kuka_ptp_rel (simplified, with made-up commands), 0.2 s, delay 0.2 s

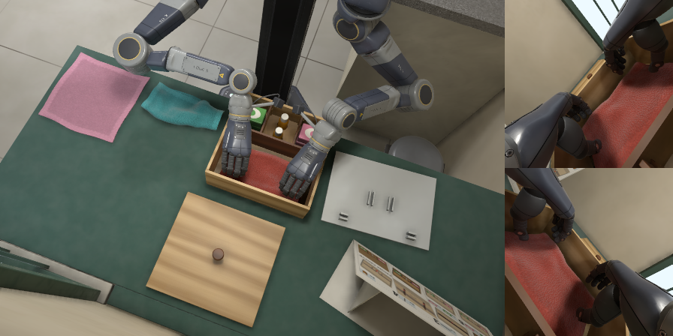R joints 18 72 -95 108 19 -79 74, 487 34 65, 29 0 -96, 90 33 28, 50, tips 15 14 124, 21 79 125, 4 79 125, -13 80 122, -28 81 109. L joints 73 54 -90 120 34 -60 23, 489 191 64, 28 -1 -96, -90 35 -27, 50, tips 15 -14 125, 21 -79 125, 4 -79 125, -12 -79 122, -28 -82 110. Torso joints 502. Base. Camera 896 139 1130, -36 -6 -93, -32 94 7

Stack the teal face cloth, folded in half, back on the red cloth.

R: PTP_REL {A1 -0.76, A2 3.19, A3 4.86, A4 -1.19, A5 7.99, A6 -1.89, A7 -3.25}
R: GRIP(49.4)
L: PTP_REL {A1 -3.82, A2 4.82, A3 5.95, A4 -1.06, A5 7.31, A6 -5.16, A7 0.71}
L: GRIP(49.9)
